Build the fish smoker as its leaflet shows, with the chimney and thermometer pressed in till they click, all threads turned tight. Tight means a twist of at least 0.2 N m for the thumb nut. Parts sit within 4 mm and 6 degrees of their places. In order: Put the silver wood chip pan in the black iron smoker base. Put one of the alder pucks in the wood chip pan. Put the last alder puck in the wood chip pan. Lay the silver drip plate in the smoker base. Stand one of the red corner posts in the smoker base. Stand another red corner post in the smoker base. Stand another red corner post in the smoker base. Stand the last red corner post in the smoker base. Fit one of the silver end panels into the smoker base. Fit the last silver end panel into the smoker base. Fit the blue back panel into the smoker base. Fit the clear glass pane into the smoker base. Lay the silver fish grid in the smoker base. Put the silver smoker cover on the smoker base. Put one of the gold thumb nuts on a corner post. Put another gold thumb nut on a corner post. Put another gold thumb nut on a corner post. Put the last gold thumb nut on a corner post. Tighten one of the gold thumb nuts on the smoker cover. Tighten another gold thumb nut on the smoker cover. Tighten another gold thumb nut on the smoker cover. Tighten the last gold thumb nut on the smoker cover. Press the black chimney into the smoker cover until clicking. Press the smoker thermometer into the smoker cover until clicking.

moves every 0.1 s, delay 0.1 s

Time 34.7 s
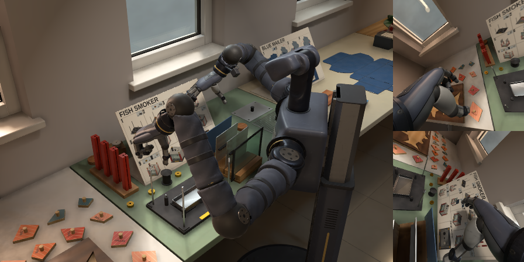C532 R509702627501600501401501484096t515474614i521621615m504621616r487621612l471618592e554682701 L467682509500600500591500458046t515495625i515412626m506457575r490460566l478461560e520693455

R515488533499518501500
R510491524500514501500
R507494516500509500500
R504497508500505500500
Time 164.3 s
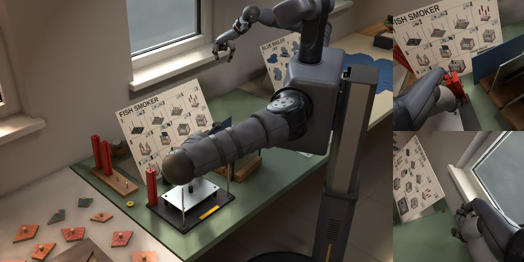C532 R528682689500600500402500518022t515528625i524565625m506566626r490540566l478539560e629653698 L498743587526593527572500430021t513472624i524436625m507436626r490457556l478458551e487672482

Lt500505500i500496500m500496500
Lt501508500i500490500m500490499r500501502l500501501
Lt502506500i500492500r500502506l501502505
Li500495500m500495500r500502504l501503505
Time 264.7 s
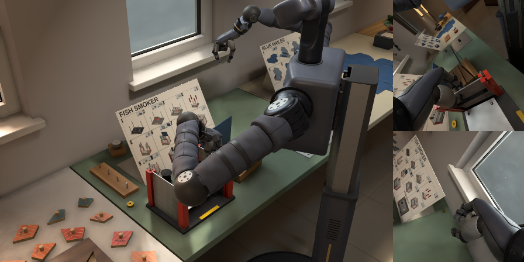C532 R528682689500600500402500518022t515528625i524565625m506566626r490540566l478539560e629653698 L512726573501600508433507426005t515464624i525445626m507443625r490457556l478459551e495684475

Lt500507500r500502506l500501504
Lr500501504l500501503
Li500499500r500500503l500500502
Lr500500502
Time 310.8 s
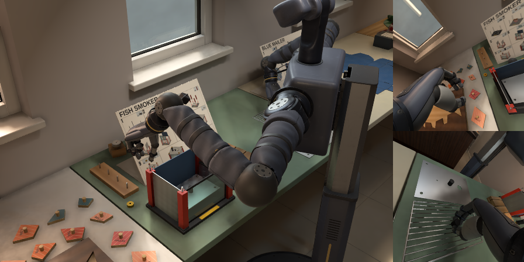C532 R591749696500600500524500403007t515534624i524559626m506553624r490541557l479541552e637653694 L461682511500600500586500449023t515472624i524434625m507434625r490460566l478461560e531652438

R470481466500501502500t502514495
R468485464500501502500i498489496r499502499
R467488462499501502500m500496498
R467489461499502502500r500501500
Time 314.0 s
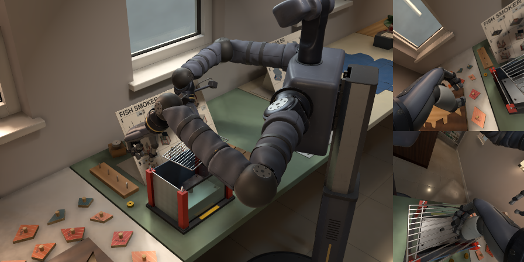C532 R496705558500600500524500403005t514535624i525558625m506553625r490543556l478542551e524658650 L461682511500600500586499449023t515472624i524434625m507434625r490460566l478461560e531652438

R494523493t505514496m500499500
R498517498500500501500e499505496
R500509500e500500500
Re500501500
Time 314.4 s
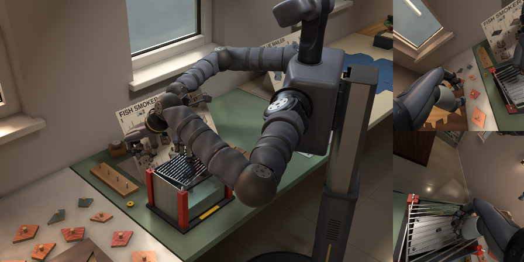C532 R492715553500600500524500403006t515535624i525558626m506553625r490543556l478542551e522663644 L461682511500600500586499449023t515472624i524434625m507434625r490460566l478461560e531652438

hold
hold
hold
hold
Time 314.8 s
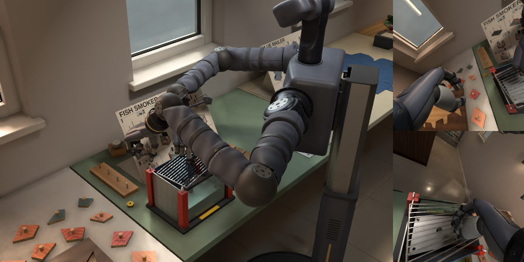C532 R492716553500600500524500403006t515535624i525558626m506553625r490543556l478542551e523663644 L461682511500600500586500449023t515472624i524434625m507434625r490460566l478461560e531652438

hold
R501499501499503501500
R501500501499506501500
R500500502499507501500
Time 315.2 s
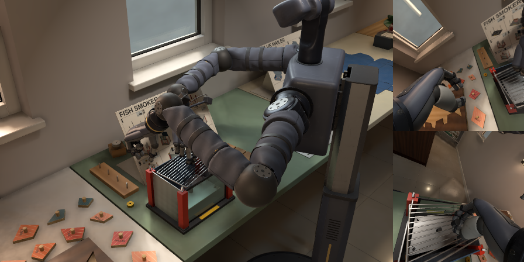C532 R492716553499600500522500403006t515535624i525558626m506553625r490543556l478542551e523663645 L461682511500600500586499449023t515472624i524434625m507434625r490460566l478461560e531652438

R500500502499507501500
R500500501499507502500
R501500501499505501500
R500500501499503501500
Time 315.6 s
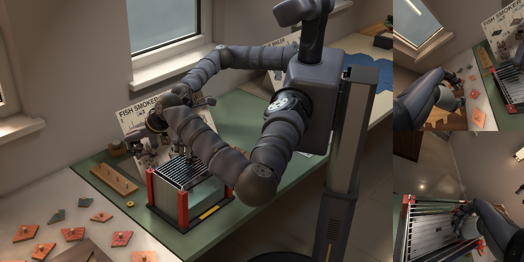C532 R492716554497600498512499401006t515535624i525558626m506553625r490543556l478542551e524663648 L461682511500600500586499449023t515472624i524434625m507434625r490460566l478461560e531652438

hold
hold
hold
R501499500t505513495i496487495
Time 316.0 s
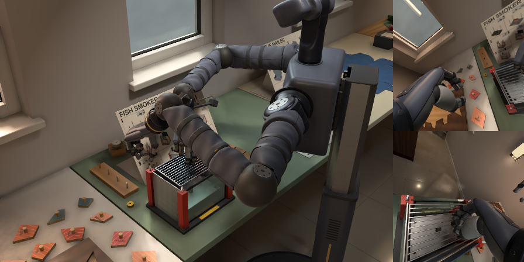C532 R492716554496600498509498400006t515535624i525558626m506553625r490543556l478542551e524663649 L461682511500600500586499449023t515472624i524434625m507434625r490460566l478461560e531652438

hold
hold
hold
hold
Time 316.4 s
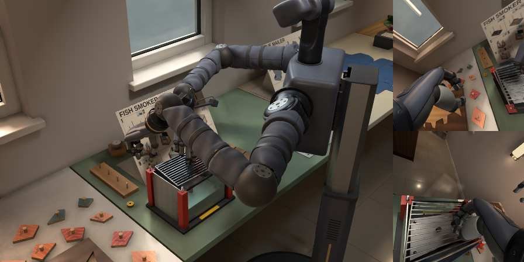C532 R492716554496600498509498400006t516535624i524558626m506553625r490543556l478542551e524663649 L461682511500600500586499449023t515472624i524434625m507434625r490460566l478461560e531652438

R500500500499500500500
R500502501
R500502501499500500500
R500502501498500499500
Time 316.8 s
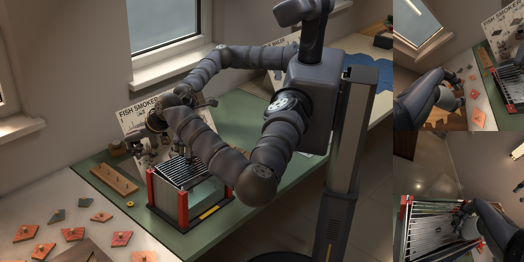C532 R492717554496600497509497400006t516535624i524558626m506553625r490543556l478542551e524663649 L461682511500600500586499449023t515472624i524434625m507434625r490460566l478461560e531652438

R500502501
R500503500500500500500
R500504500
R500504500
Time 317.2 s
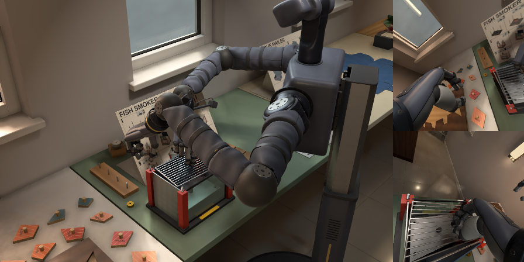C532 R492718554497600495509496401006t516535624i524558626m506553625r490543556l478542551e525665650 L461682511500600500586499449023t515472624i524434625m507434625r490460566l478461560e531652438

R500504500
R500505500
R500499500
hold
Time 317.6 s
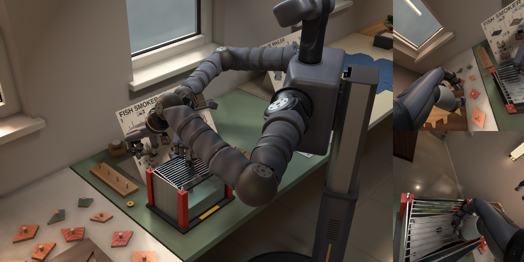C532 R492719554497600495509496401006t516535624i524558626m506553625r490543556l478542551e525666650 L461682511500600500586500449023t515472624i524434625m507434625r490460566l478461560e531652438

hold
hold
hold
hold
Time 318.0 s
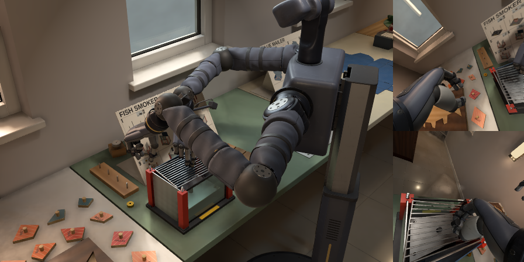C532 R492719554497600496509496401006t516535624i524558626m506553625r490543556l478542551e525665650 L461682511500600500586499449023t515472624i524434625m507434625r490460566l478461560e531652438

R500495501
R500491500
R500493500t503513496i497488495
hold
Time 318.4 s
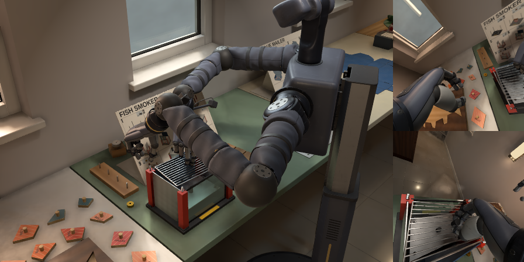C532 R492717554497600495509496401006t516535624i524558626m506553625r490543556l478542551e525665650 L461682511500600500586499449023t515472624i524434625m507434625r490460566l478461560e531652438

hold
hold
hold
hold
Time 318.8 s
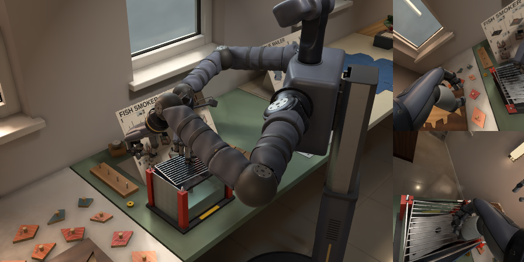C532 R492716554497600496509496401006t516535624i524559625m506553625r490543556l478542551e525664650 L461682511500600500586499449023t515472624i524434625m507434625r490460566l478461560e531652438

hold
R500499501499497500500
R500498501498494499500
R500499501498493498500
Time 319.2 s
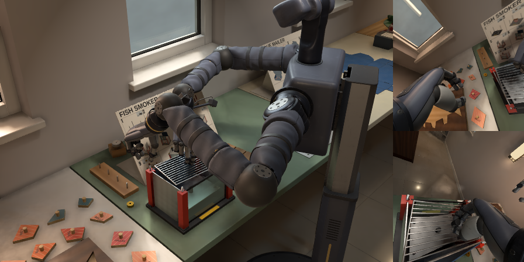C532 R492716554497600495511495401006t516535624i524559625m506553625r490543556l478542551e525665650 L461682511500600500586500449023t515472624i524434625m507434625r490460566l478461560e531652438

R500499500498493499500
hold
hold
hold
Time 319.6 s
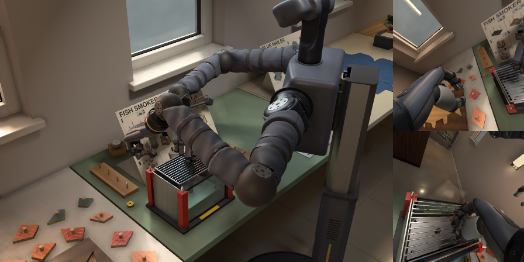C532 R492716554499600492520493402006t515535624i524559625m506553625r490543556l478542551e525668649 L461682511500600500586499449023t515472624i524434625m507434625r490460566l478461560e531652438

hold
hold
hold
hold
R500500500500500499500
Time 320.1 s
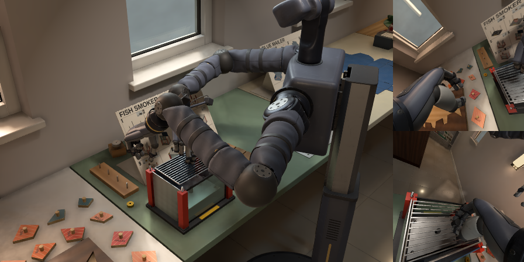C532 R492716554499600492520493402006t515535624i524559625m506553625r490543556l478542551e525668649 L461682511500600500586499449023t515472624i524434625m507434625r490460566l478461560e531652438

R500501501t502513497m501500500
R500502501499500499500
R500503501499500499500
R500503500500500499500
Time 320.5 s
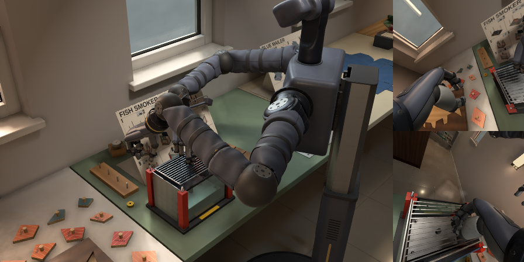C532 R492717554500600492520492402006t515535625i524559625m506553625r490543556l478542551e525668649 L461682511500600500586499449023t515472624i524434625m507434625r490460566l478461560e531652438

R500503500
R500504500
R500504500
R500504500
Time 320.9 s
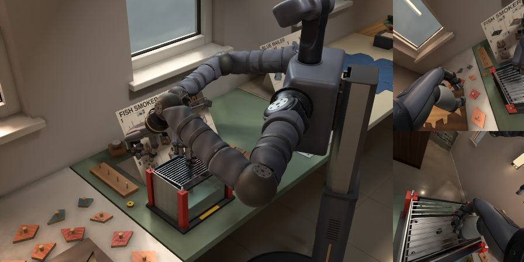C532 R492719554501600492520492402006t515535625i524559625m506553625r490543556l478542551e525670648 L461682511500600500586499449023t515472624i524434625m507434625r490460566l478461560e531652438

R500504501
hold
hold
R501500500
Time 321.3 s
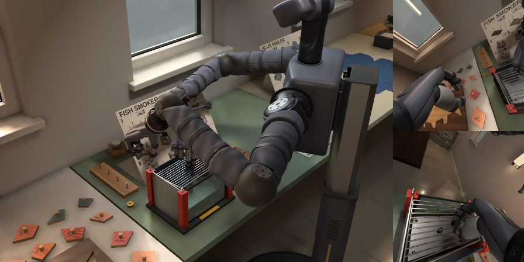C532 R492720554501600492520492402006t515535625i524559625m506553625r490543556l478542551e525671648 L461682511500600500586499449023t515472624i524434625m507434625r490460566l478461560e531652438

hold
hold
R500506500
R500513500
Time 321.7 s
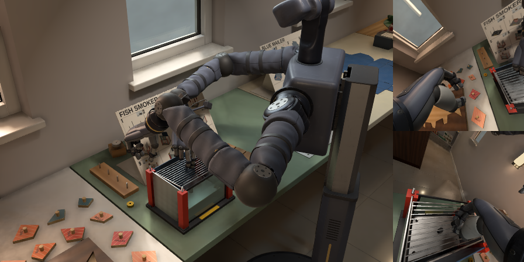C532 R492721554501600492520492402006t515535625i524559625m506553625r490543556l478542551e525671648 L461682511500600500586499449023t515472624i524434625m507434625r490460566l478461560e531652438

R500517500e501507498
R500518500e501507498
R501517500e502509499
R501515500e502509499
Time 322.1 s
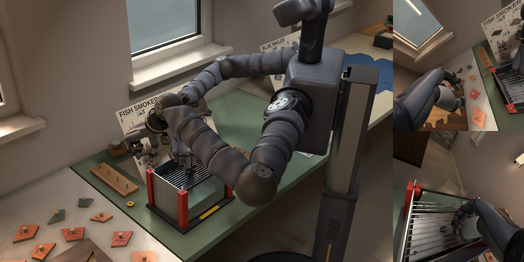C532 R492729554501600492520492402006t515535625i524559625m506553625r490543556l478542551e525674647 L461682511500600500586499449023t515472624i524434625m507434625r490460566l478461560e531652438

R500511500e501505499
R500508500
R500504500
hold
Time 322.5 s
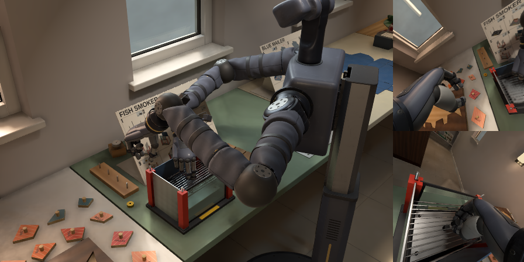C532 R492733554501600492520492402006t515535625i524559626m506553625r490543556l478542551e526677647 L461682511500600500586499449023t515472624i524434625m507434625r490460566l478461560e531652438

R501500501
hold
hold
Rt502509497i499490497
Rt501503499i500497499
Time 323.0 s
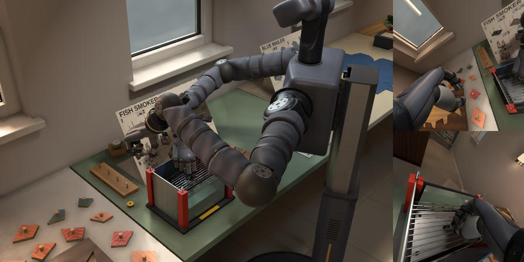C532 R492733554501600492520492402006t515535625i524559626m506554625r490543556l478542551e526677647 L461682511500600500586500449023t515472624i524434625m507434625r490460566l478461560e531652438

Rt500499500i500501500m500501500
Rt500498500i499502500m500502500
Rt500497500i499503500m500504500
Rt500496500i499504500m500505500
Rt500493500i500507500m500513500r500498503l500499504
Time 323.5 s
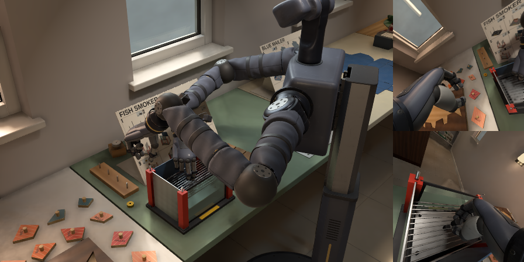C532 R492733554501600492519492402012t515532625i524562626m506557625r490543556l478542551e526677647 L461682511500600500586499449023t515472624i524434625m507434625r490460566l478461560e531652438

R500500500t500495500i500504500m500510500r500499503l500499503
Rm500506500r500498506l501498506
Ri500499500r500499504l500499503
Rl500500503
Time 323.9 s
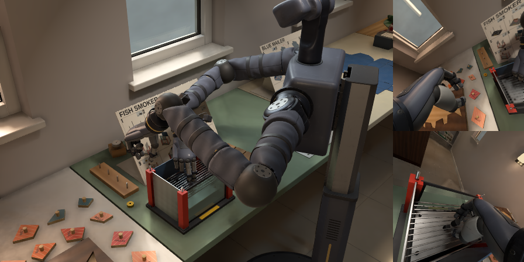C532 R492733554501600492520492402025t515527625i524567626m506567625r490541561l478540556e526677647 L461682511500600500586499449023t515472624i524434625m507434625r490460566l478461560e531652438

Rr500500502l500500502
Rr500500502
Rr500500502
R500499500r500500502l501500501
R500497500t500501500l501500501
R500495500r500500502
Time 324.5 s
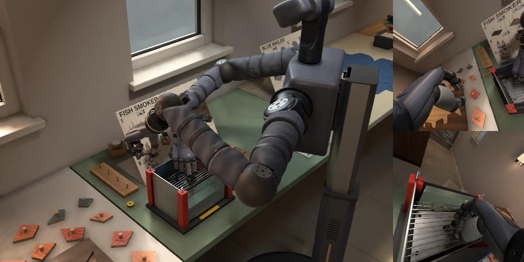C532 R492733554501600492519492402025t515527625i524566626m506567625r490541565l478540559e526677647 L461682511500600500586499449023t515472624i524434625m507434625r490460566l478461560e531652438

R500491500
R501487501
R501483501
R500480500
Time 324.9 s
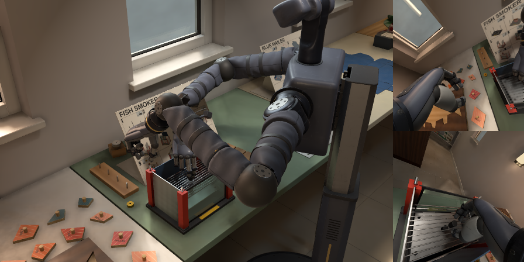C532 R492729554501600492520492402024t515528625i524566626m506567625r490541566l479540559e526675647 L461682511500600500586499449023t515472624i524434625m507434625r490460566l478461560e531652438

R500478500
R500479500e498486502
R500487500
hold
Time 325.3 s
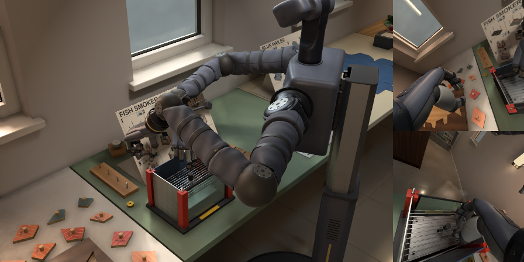C532 R492720554501600492519492402024t515528625i524566626m506567625r490541566l479540559e525670648 L461682511500600500586500449023t515472624i524434625m507434625r490460566l478461560e531652438

hold
hold
R502490502t500494500i500506500m500506500
R505481504500499500500
R512479511500498500500
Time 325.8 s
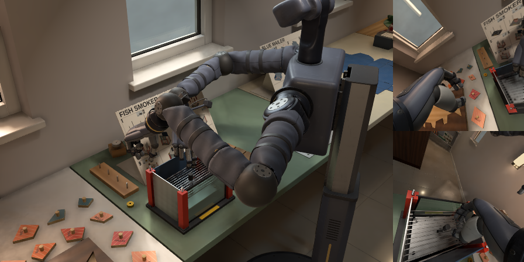C532 R492718554501600492519492402026t515527625i524567626m506568625r490541566l479540559e525669649 L461682511500600500586499449023t515472624i524434625m507434625r490460566l478461560e531652438

R522484519500497500500m500501500
R532492529500496500500e516495534
R541500537500495500500e522497540
R546507542500494499500e528502543
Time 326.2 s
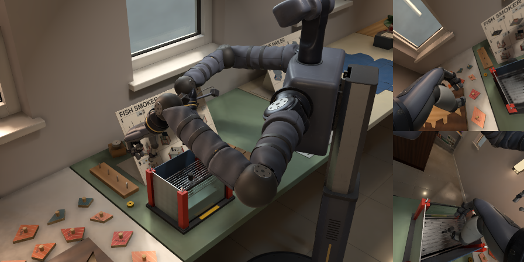C532 R501711562501600492524492403035t515522625i524572626m507572625r490541566l479540559e529665659 L461682511500600500586500449023t515472624i524434625m507434625r490460566l478461560e531652438

R547513543501494499500
R547518544501494498500
R546520544501495498500
R545523544501495498500e544508535
